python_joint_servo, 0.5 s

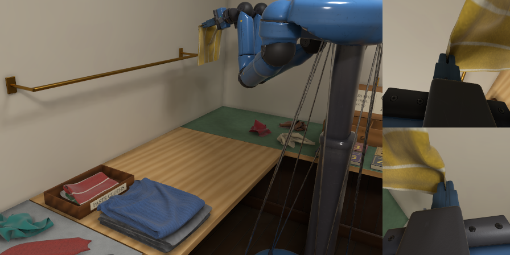R joints 21 51 131 21 -111 -89, 603 -339 657, 94 -1 -33, 33 0 94, 2. L joints -50 58 100 -46 -94 -73, 605 -158 658, 94 -1 -34, -34 0 -94, 2. Torso joints 751. Base. Camera -358 1433 769, 51 -79 -33, -83 -55 2
right.servo_j([0.369, 0.885, 2.292, 0.365, -1.936, -1.560])
right.gripper.move(0.002)
left.servo_j([-0.872, 1.014, 1.739, -0.800, -1.645, -1.273])
left.gripper.move(0.002)
torso.move(0.751)
base.move(0.000, 0.000, 0.000)

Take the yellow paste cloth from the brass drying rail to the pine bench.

right.servo_j([0.366, 0.885, 2.296, 0.363, -1.938, -1.560])
right.gripper.move(0.000)
left.servo_j([-0.872, 1.008, 1.749, -0.802, -1.643, -1.276])
left.gripper.move(0.000)
base.move(-0.062, 0.064, -0.138)
